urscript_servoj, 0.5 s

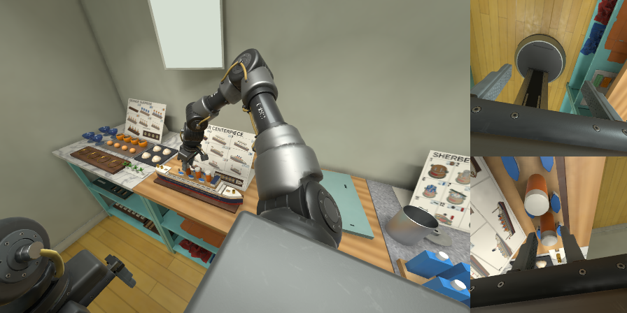R joints -46 131 13 100 -30 8 -49, 563 -500 156, 34 2 -94, -6 100 0, 37. L joints 124 -3 -92 123 -67 26 -138, 317 -20 268, 0 0 -100, 0 -100 0, 110. Torso joints 739. Base. Head -63 35. Camera 90 -79 632, 37 -73 -58, -89 -45 0
servoj([-0.8014, 2.2924, 0.2346, 1.7402, -0.5277, 0.1433, -0.8593]) # right
rq_move(170) # right
servoj([2.1689, -0.0577, -1.5993, 2.1520, -1.1643, 0.4548, -2.4153]) # left
rq_move(0) # left
set_torso([0.739])
set_base([0.000, 0.000, 0.0000])
set_head([-1.0989, 0.6187])

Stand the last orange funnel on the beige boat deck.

servoj([-0.5308, 2.2203, 0.1293, 1.8899, -0.6525, 0.1496, -0.8441]) # right
rq_move(163) # right
servoj([2.1700, -0.0596, -1.5979, 2.1522, -1.1644, 0.4553, -2.4129]) # left
set_base([0.000, 0.000, -0.0001])
